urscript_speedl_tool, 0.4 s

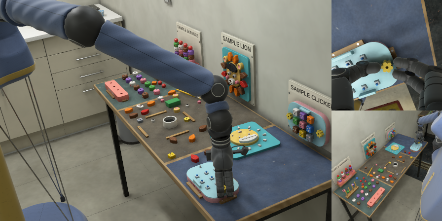R 93 904 1167, 0 100 0, -3 0 -100, 25, tips 0 -25 158, 15 23 160, -15 24 161. Base. Camera 1735, -5 45 89, 99 11 0

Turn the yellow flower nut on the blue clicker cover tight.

speedl(in_tool([0.000, 0.000, 0.000, 0.00, 0.00, 0.00]), a=5)
rq_move(227)
set_thumb([0.000, 0.008, 0.000])
set_index([0.000, -0.013, 0.000])
set_middle([0.000, -0.015, 0.000])
set_base([0.000, 0.000, 0.000])
